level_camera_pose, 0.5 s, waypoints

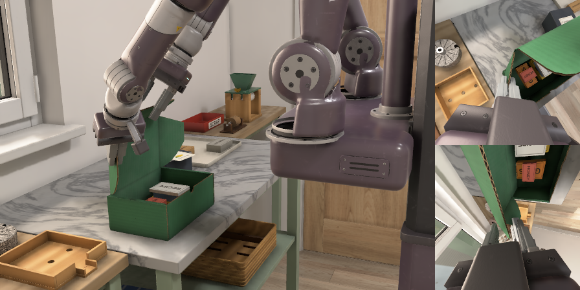R -168 226 1166, -54 81 -21, 81 44 -38, 42. L -229 314 1086, -25 80 54, 91 0 43, 6. Base. Camera 503, -1 26 97, 100 2 0
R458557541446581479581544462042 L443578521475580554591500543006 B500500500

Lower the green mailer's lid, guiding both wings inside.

R465556556 L444572518475581554590498544042
